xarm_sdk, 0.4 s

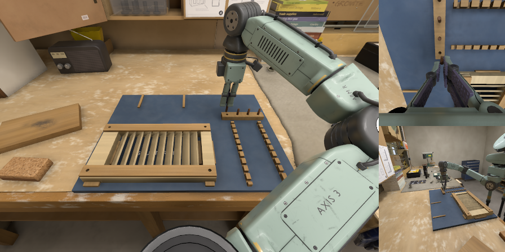R 713 -131 102, 0 0 -100, -100 0 0, 7. Base. Head 0 44. Camera 238 0 434, 72 0 -69, 0 -100 0
arm.set_servo_cartesian([712.8, -131.1, 101.8, -179.9, -0.1, -89.8])
arm.set_gripper_position(47)
base.move(0.0, 0.0, 0.0)
head.move(0.1, 44.0)

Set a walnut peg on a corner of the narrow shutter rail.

arm.set_servo_cartesian([651.8, -67.2, 115.9, -180.2, -0.1, -89.8])
arm.set_gripper_position(2)
head.move(0.1, 43.9)
